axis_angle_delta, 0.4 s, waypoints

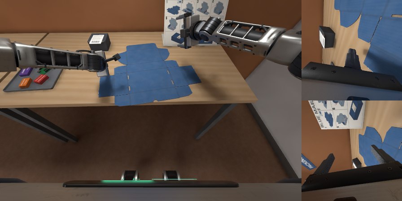R 735 -146 196, 84 33 -42, -38 -18 -91, 110. L 637 248 70, 75 15 -64, -63 -12 -77, 0. Base. Head 0 55. Camera 112 0 480, 57 0 -82, 0 -100 0

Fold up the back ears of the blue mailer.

right position: -1.1 -6.0 -8.0; rotation: -0.13 0.78 -0.62 18.7
left position: 0.0 0.0 0.0
base: 0.0 0.0 0.0
head: 0.0 -0.1
